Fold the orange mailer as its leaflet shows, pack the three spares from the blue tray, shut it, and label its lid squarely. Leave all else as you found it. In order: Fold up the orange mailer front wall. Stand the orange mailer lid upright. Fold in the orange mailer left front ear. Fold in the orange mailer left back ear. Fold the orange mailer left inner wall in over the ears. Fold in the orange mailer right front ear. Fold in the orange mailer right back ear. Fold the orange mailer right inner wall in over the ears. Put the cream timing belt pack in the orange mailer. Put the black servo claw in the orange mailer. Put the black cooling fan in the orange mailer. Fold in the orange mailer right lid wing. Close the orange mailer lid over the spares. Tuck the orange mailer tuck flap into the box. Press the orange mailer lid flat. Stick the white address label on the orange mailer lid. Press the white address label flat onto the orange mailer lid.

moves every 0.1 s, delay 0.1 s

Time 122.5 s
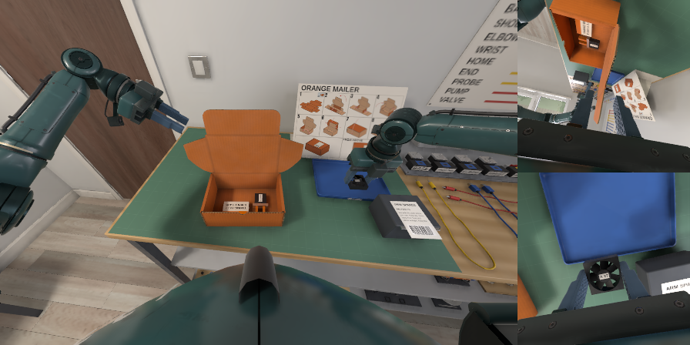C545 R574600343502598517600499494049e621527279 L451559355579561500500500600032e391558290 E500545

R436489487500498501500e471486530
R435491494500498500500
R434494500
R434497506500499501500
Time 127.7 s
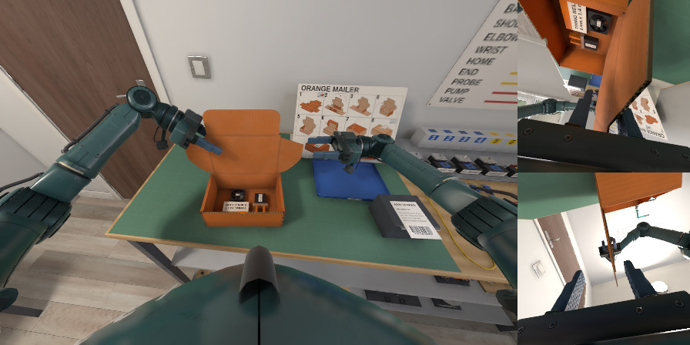C545 R541582364400500499501500400062e605571289 L473577355579561500500500600035e398568292 E500545

R489499520e472498520
R482499510e483502509
R482500504e491505503
hold
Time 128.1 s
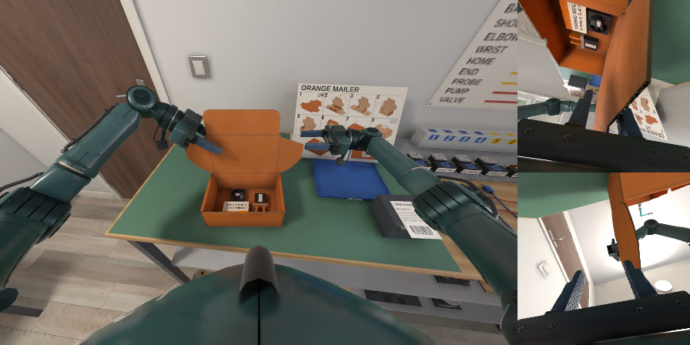C545 R536581372400500499501499400062e592571298 L473577355579561500500500600035e398568292 E500545

R498500500
hold
hold
L500500500500500500465
hold
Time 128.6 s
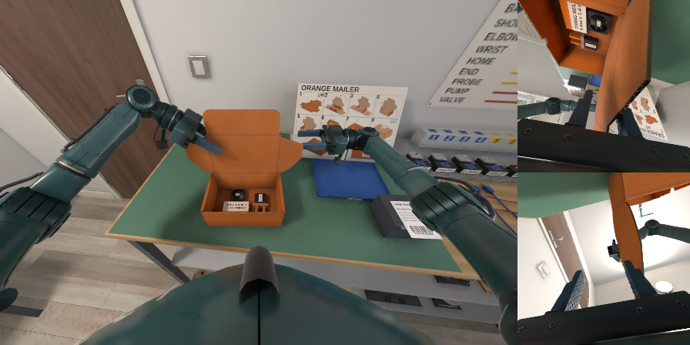C545 R534581372400500499501499400062e591572298 L473577355579561500500500600035e398568292 E500545

hold
hold
hold
hold
